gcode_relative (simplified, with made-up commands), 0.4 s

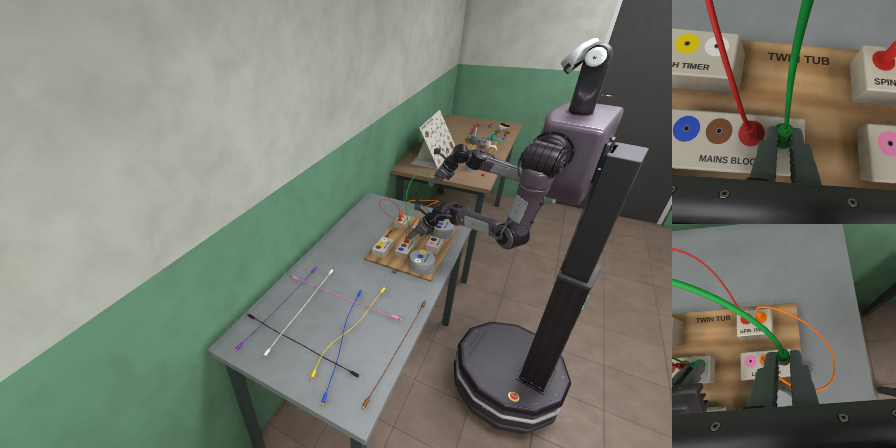R 579 -58 248, 53 11 -84, 20 -98 0, 11. L 556 133 60, 60 13 -79, 20 -98 -1, 11. Base. Camera -175 1402 1095, 58 -60 -56, -74 -67 -4

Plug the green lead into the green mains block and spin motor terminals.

T1 G91 G1 X-0.4 Y0.0 Z0.2 A0.0 B0.0 C0.0 S5.8
T2 G91 G1 X-0.3 Y0.1 Z0.6 A0.0 B-0.4 C0.1 S25.7
